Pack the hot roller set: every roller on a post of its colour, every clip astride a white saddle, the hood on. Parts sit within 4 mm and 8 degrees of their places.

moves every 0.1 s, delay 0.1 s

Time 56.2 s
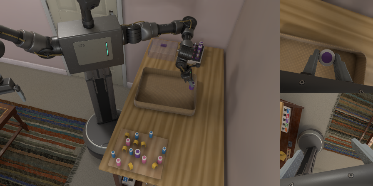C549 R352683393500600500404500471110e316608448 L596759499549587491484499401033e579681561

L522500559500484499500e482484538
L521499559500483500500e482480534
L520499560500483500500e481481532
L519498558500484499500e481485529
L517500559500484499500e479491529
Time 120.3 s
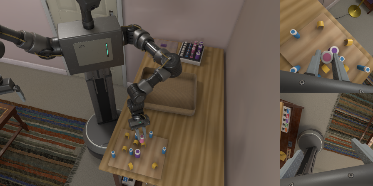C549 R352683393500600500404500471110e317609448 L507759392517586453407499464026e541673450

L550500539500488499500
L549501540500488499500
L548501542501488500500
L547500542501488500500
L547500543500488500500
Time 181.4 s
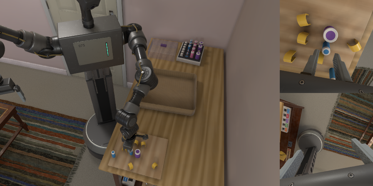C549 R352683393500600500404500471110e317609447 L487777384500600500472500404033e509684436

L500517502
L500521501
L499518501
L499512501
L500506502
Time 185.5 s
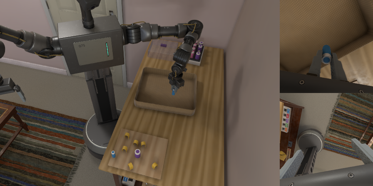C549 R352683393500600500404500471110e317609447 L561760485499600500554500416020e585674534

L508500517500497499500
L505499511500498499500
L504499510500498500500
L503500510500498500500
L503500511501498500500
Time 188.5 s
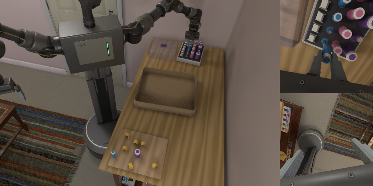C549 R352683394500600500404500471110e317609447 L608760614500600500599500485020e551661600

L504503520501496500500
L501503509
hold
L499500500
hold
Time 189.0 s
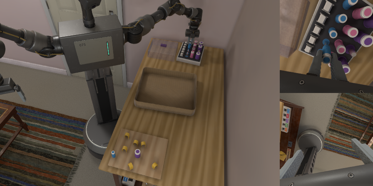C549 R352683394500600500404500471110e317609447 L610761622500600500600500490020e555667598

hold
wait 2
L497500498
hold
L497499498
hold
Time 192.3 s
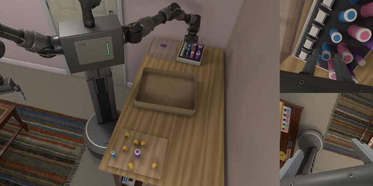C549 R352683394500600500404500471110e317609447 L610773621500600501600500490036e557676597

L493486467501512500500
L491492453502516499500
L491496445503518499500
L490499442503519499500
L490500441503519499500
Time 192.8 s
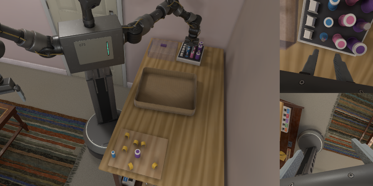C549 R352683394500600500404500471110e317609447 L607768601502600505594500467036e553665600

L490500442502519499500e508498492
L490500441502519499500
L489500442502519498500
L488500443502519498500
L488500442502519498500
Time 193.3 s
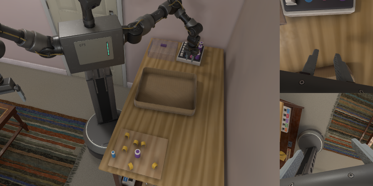C549 R352683394500600500404500471110e317609447 L602768572507599508578500438036e556662596

L488499441502519498500e521505477
L487499441502519498500e522509475
L485500442502519498500e522511474
L485500443502519497500e523512470
L484500442501519497500e523514467
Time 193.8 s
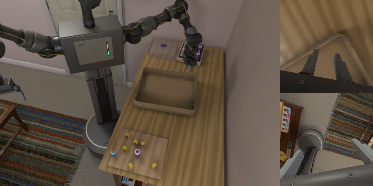C549 R352683393500600500404500471110e317609447 L597768543513599509554500416036e566665585

L483499442501519497500
L482499442501519497500
L481499443501519497500
L479500443501519497500
L478500444501519497500
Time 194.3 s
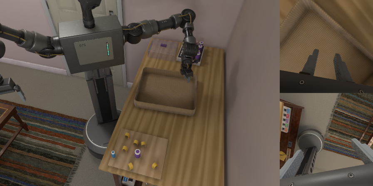C549 R352683393500600500404500471110e317609447 L588768514521598505523500403036e577672566

L477500444500519497500
L476499445500519497500
L474500445500519497500e509516445
L473500446499519496500e505506441
L472499446499519496500e502498438
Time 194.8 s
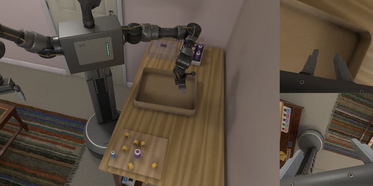C549 R352683393500600500404500471110e317609447 L577768486526597498490500401036e584683540

L471499448499519497500e498496440
L469499449499519497500e494494438
L469499450499519497500e491488437
L468499450498519497500e486482437
L467499450498519497500e481479439
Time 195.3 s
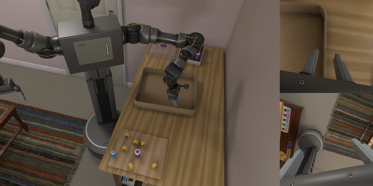C549 R352683393500600500404500471110e317608447 L562768459529595487458500409036e583680509

L465499450498519497500e478483443
L463499451498519498500e477491449
L463499452498519498500e477498457
L462500452497520498500e476500461
L461499452497519498500e475503464
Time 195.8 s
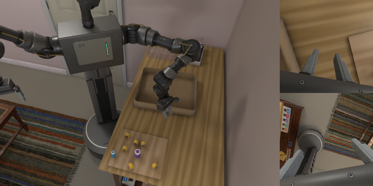C549 R352683393500600500404500471110e317608447 L545768434527593475431501428036e572673482

L460500453497519498500e474503466
L460498454497519498500e477509470
L460498454497519498500e477509473
L459499455497519499500e477509475
L458499456496519499500e476506475
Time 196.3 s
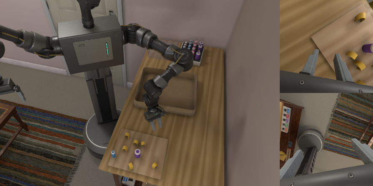C549 R352683393500600500404500471110e317608447 L525767410520591463411501455036e560676465

L458501457496519499500e474506477
L458500456496520499500
L459504457496519500500
L462510462497518500500
L469516469497515500500
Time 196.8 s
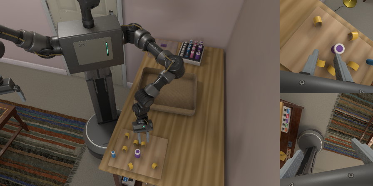C549 R352683393500600500404500471110e317608447 L505769387507588453401500486036e547679453

L479518479497512500500
L490516490498508500500
L496511497
L499505501499501501500
hold
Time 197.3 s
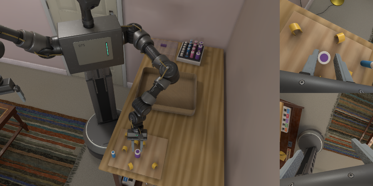C549 R352683393500600500404500471110e317608447 L497776379499587450400500502036e540685449

hold
hold
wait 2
L500500502
L501500503
hold
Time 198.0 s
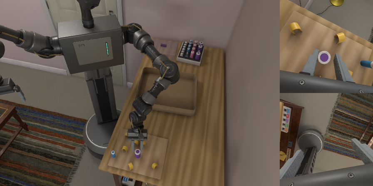C549 R352683393500600500404500471110e317608447 L497776379499586450400500502036e541686449

hold
hold
L499500501500501500510
hold
hold
hold
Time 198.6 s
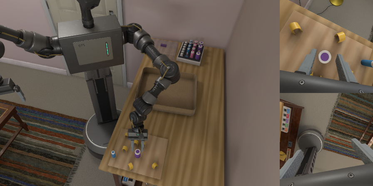C549 R352683393500600500404500471110e317608447 L497776380498587450400500503046e541686450

L500502501
L500507501
L500514501
L499521501
L499521501
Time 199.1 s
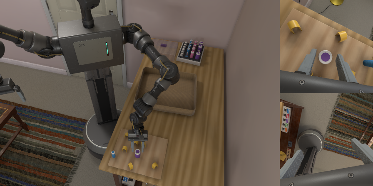C549 R352683393500600500404500471110e317608447 L498780380499587450400500502046e541688450

L500516501
L500509501
hold
hold
hold
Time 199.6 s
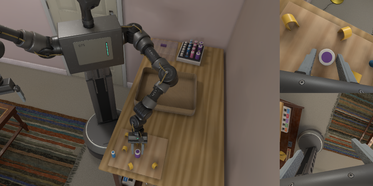C549 R352683393500600500404500471110e317608447 L497786380498587450400500503046e540693450

L500500501500499500483
hold
hold
L499499501
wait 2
L500496501500500500493
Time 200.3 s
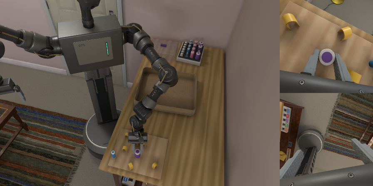C549 R352683393500600500404500471110e317608447 L497786380499587450400500502033e539693450

L501489501500498500504
L504477503500494500500e502483498
L507464507500490500500
L514456514500488499500
L522454521500486499500
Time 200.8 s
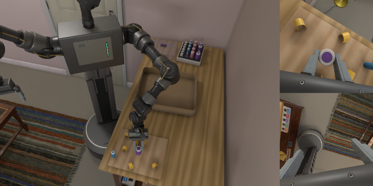C549 R352683393500600500404500471110e317609447 L500776381503587450400499492033e541687450

L530459527500485500500
L535468533501485500500
L540480537501486500500e526482520
L544489540501485500500e527486523
L545497542500485500500
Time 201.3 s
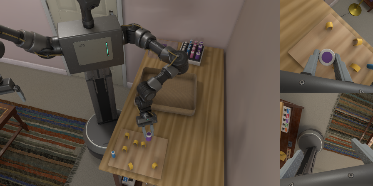C549 R352683393500600500404500471110e317608447 L516759396515586452405500468033e552674457

L544499544500485500500
L545500545500484499500
L545500545501484499500
L544501545501485500500
L543500545500485500500e522490533
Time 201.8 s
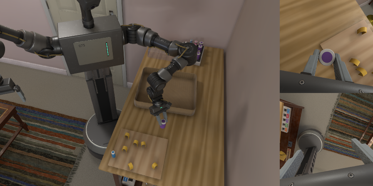C549 R352683393500600500404500471110e317608447 L539759418528587458417500445033e566672472

L542500547500484500500e519485533
L541499547500484500500
L540500548501485500500
L540500548501485499500
L540500549501485499500
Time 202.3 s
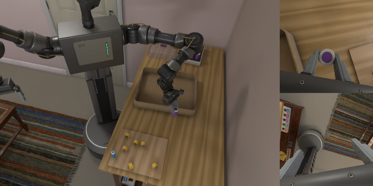C549 R352683393500600500404500471110e317609447 L560759441537587467434500425033e577669491

L539500550500484500500
L537500550500484500500
L535500551500485499500e509505553
L534500552500485499500e506506555
L534499553500485500500e504511560
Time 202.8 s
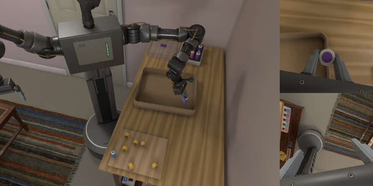C549 R352683393500600500404500471110e317609447 L579759466545587478456500410033e584672517

L533499553500485500500
L532500555500484500500
L530500555500484499500
L528500555501485499500e489511552
Re499498497 L527500556501485499500e486504550
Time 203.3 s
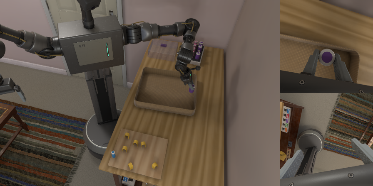C549 R352683393500600500404500471110e318609447 L595759492549587490482499402033e583679549

L526499557500484500500e484496548
L524499558500484500500e482492544
L523498557500485499500e483486541
L522498557500485499500e483479535
L521498558500485499500e481475532
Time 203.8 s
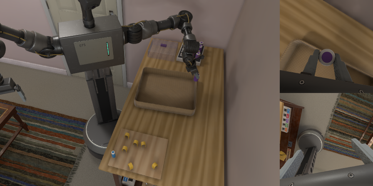C549 R352683394500600500404500471110e317609447 L608759521549587504508500400033e575678572

L519498557500485500500e481481529
L517499558500485500500e481491528
L517499559500485500500
L517499560500485499500
L516500561500485499500
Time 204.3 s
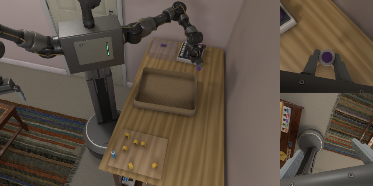C549 R352683393500600500404500471110e317609447 L618759550547587517534500406033e565670587

L515500561500484500500e485499517
L514499559500485500500e488502514
L513499559500485500500e490502511
L512499560501485500500e492501508
L512499559501485500500e496503504
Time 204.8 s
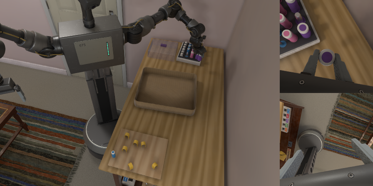C549 R352683394500600500404500471110e317609447 L626759581540587528558500418033e557668596

L512499559500485499500e498504503
L511499559500485499500e501504500
L510499556500486499500e505506497
L509501549501487500500e508509492
L506502536501490500500
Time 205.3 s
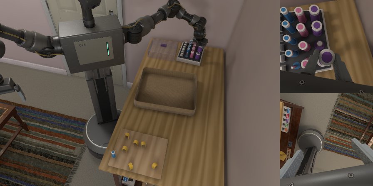C549 R352683394500600500404500471110e317609447 L632759610532587538576500435033e556670598

L504503522501494500500
L502503511500497499500
hold
hold
hold
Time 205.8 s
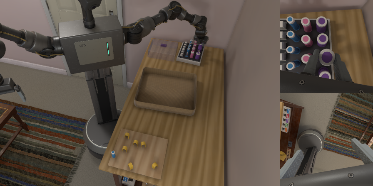C549 R352683394500600500404500471110e317609447 L634761618529587540581500442033e558673596

hold
hold
hold
L498500499
hold
hold
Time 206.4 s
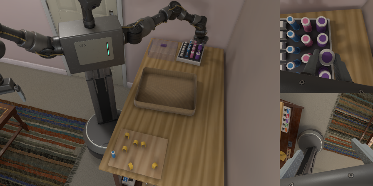C549 R352683394500600500404500471110e317609447 L634761618529587540581500442033e558673596

hold
hold
L498506499
L498513500
L498518500
L499520500
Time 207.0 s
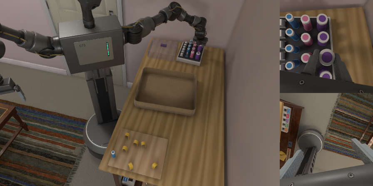C549 R352683394500600500404500471110e317609447 L634764618529587540581500442033e558674595

L499525499
L499527499
L499522499
L498514500
L498506500
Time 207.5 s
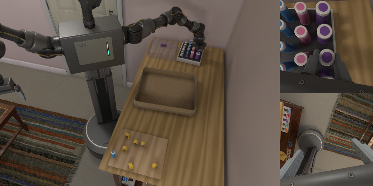C549 R352683394500600500404500471110e317609447 L634776618529587540581500442033e560681593

hold
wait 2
R499500500
L499500500500500500510
hold
hold
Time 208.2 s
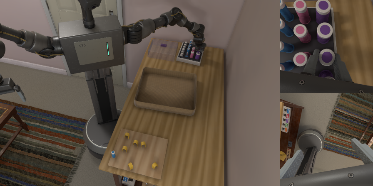C549 R352683393500600500404500471110e317609447 L634777618529587541581500442033e561682593

hold
L499500500
hold
L498495500
L498488500
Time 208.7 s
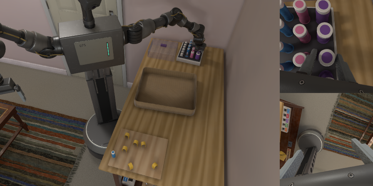C549 R352683394500600500404500471110e317609447 L634777618529587541581500442043e561683592

L498482499
L498479498
L496480490500503500500
L494485477500507500500e494490507
L492492461500510500500e496493505
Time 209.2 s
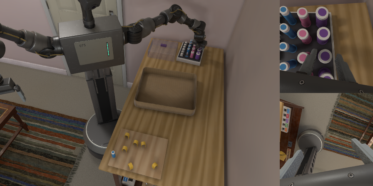C549 R352683394500600500404500471110e317609447 L633769617530587540581500441043e559677594

L490497449500513500500e497495503
L488499442500515500500e500497501
L488499440500516500500
L487500440500516501500
L487500440500516501500
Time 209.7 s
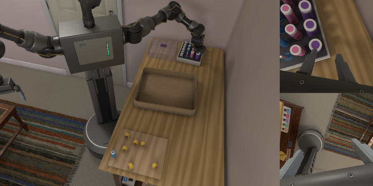C549 R352683393500600500404500471110e317609447 L629767592538586533565500424043e557673596

L487500440499515500500e510502490
L486500441499515500500e512505489
L485500440500516500500e514504485
L484500440500516500500e516504482
L483499440500516500500
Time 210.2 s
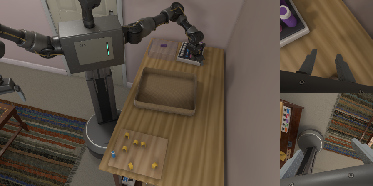C549 R352683394500600500404500471110e317609447 L623767562545587521542500409043e562673591

L482500441500516500500
L481500441500516500500
L480500442500515500500
L478499441499516501500
L478499443499515501500
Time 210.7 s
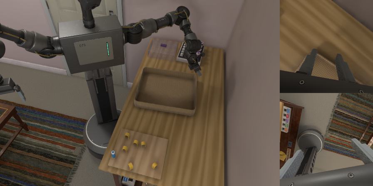C549 R352683393500600500404500471110e317609447 L614768532550586508516500401043e571675579

L476499443500515500500
L474500443500516500500
L473500444500516500500
L472500445500516500500
L470499446500516500500
